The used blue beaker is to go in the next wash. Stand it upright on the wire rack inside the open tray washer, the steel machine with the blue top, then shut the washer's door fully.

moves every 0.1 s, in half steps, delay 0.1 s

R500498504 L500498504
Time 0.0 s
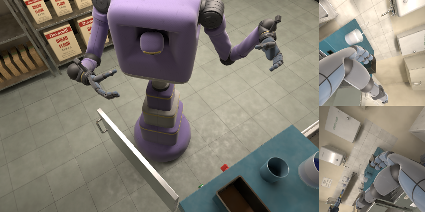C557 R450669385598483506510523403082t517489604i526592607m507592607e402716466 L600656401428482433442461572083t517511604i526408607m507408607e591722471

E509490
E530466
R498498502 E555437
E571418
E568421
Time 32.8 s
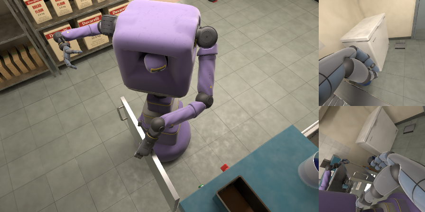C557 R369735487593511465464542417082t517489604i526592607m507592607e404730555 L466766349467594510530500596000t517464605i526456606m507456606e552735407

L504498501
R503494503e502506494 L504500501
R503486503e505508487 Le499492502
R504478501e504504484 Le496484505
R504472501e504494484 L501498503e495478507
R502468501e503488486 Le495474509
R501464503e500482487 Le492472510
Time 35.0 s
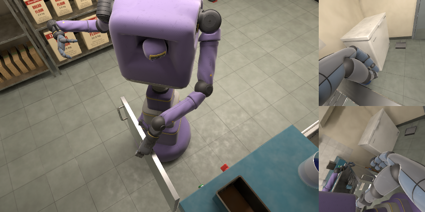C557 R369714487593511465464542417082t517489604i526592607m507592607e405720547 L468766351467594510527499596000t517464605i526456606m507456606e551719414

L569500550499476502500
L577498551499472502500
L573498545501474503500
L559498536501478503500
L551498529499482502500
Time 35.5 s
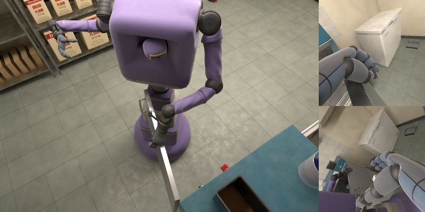C557 R370714488593511465464542417082t517489604i526592607m507592607e405720547 L485766362464593502506500600000t517464605i526456606m507456606e567728426

L545498523500484500500
L546498521500482500500e532506524
L549498522499480502500e535506527
L563500525499476502500e540506538
L576500525501470503500e543504545
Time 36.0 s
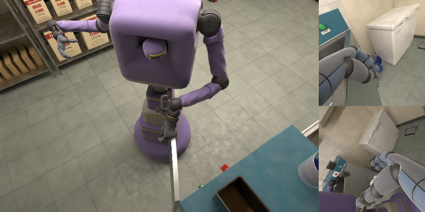C557 R369714487593511465464542417082t517489604i526592607m507592607e405720547 L498766368463593496488500599000t517464605i526456606m507456606e577731434

L590500522501466504500e548502549
L604504518499462504500e556498552
L610504514499462504500e555492549
L608502507499464504500e551486542
L603502497499466504500e545484535
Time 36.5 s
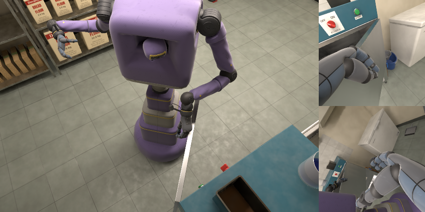C557 R370714487593511465464542417082t517489604i526592607m507592607e405720547 L522767373464592483458500591000t517464605i526456606m507456606e590730447

L598502488499468504500e539484527
L591502484497470503500e533484520
L586502480497472501500e527484514
L579502475497476501500
L573502473497478501500
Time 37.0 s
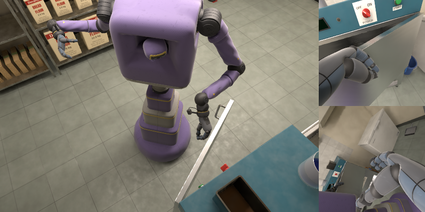C557 R370714487593512465464542417082t517489604i526592607m507592607e405720547 L548768369468590471433500575000t517464605i526456606m507456606e601726453

L567502473497478501500
L563502474499480504500
L554502473499482502500e507492492
L551502471497484501500
L546502472497486501500
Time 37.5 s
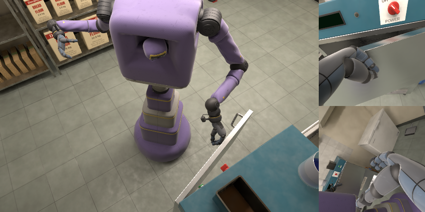C557 R370714487593512465464542417082t517489604i526592607m507592607e405720547 L566769361472589464420499560000t517464605i526456606m507456606e604724454

L541502474497486501500
L534500476497488501500
L530500477498490499500
L529500479498490499500
L526498480497490501500
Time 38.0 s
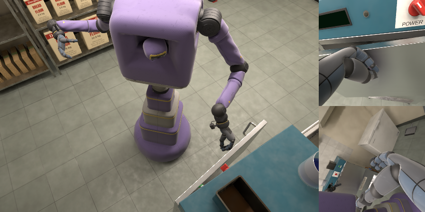C557 R370714487593512465464542417082t517489604i526592607m507592607e405720547 L577770354476588459414500550000t517464605i526456606m507456606e603724451

L523500483497492501500
L521500484500494500500
L519498483500494500500
L518500485498494499500e498496487
L517500487497494501500
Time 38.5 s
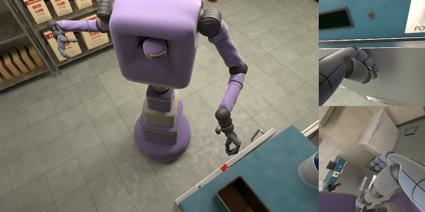C557 R370714487593512465464542417082t517489604i526592607m507592607e405720547 L583770349479588457410500544000t517464605i526456606m507456606e601724448

L517498487499494502500
L511498493500496500500
L503498499
hold
hold
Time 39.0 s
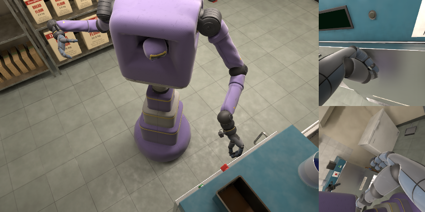C557 R370714487593512465464542417082t517489604i526592607m507592607e405720547 L586770346480587455408500540000t517464605i526456606m507456606e600723446

hold
hold
L500498500
L498498499
hold
hold
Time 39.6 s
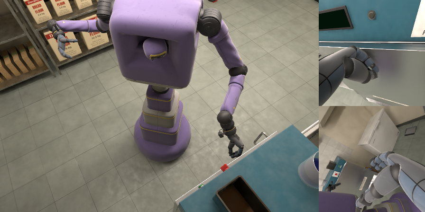C557 R370714487593512465464542417082t517489604i526592607m507592607e405720547 L586770346480587455408500540000t517464605i526456606m507456606e600724445

L501498503
hold
L498496506
L492492512
L483486524t500501500i500498500m500497500
L475480534t499518503i500482503m500481503
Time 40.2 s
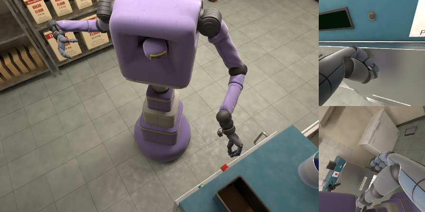C557 R370714487593512465464542417082t517489604i526592607m507592607e405720547 L584769347480587455408500540000t517464605i526456606m507456606e600724446

L468474542t500536501i500467502m500463501
L461470550t500540499i500466500m500463499
L459470549i500474497e506502524
L463474544m500487498e507502517
L472478537
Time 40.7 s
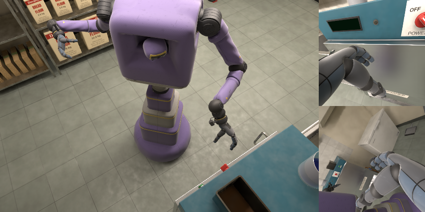C557 R370714487593512465464542417082t517489604i526592607m507592607e405720547 L575763359480587455408500540074t516505606i526415607m507415607e602725452

L480484527
L488490515
L495496507499500502500
hold
hold
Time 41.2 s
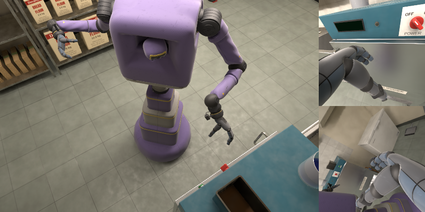C557 R370714487593512465464542417082t517489604i526592607m507592607e405720547 L571760364480587455408500540080t516508605i526412607m507412607e602725455

hold
hold
hold
hold
hold
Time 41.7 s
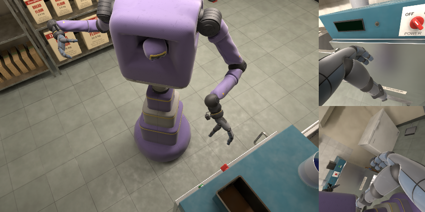C557 R370714487593512465464542417082t517489604i526592607m507592607e405720547 L571760364480587455408500540080t516508605i526412607m507412607e602725455

hold
hold
hold
hold
hold
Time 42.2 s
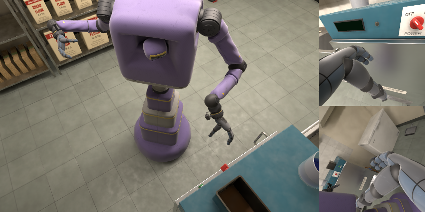C557 R370714487593512465464542417082t517489604i526592607m507592607e405720547 L571760364480587455408500540080t516508605i526412607m507412607e602725455

done
